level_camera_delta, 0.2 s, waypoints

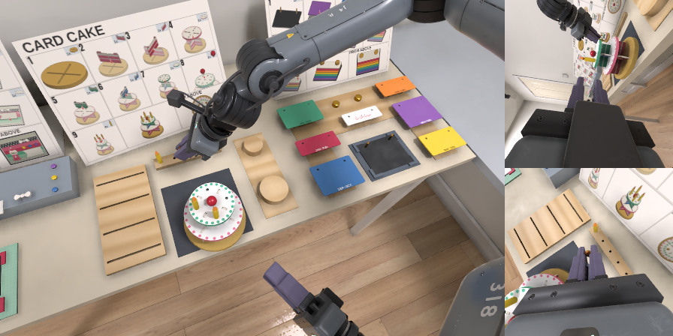R -132 553 360, -60 80 4, 6 -1 100, 10. L 63 525 91, -72 1 70, 0 100 -1, 20. Base. Camera 646, 4 86 50, 100 -5 0

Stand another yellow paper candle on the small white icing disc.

R530470467499500500490 L500500500500500500499 B500500500
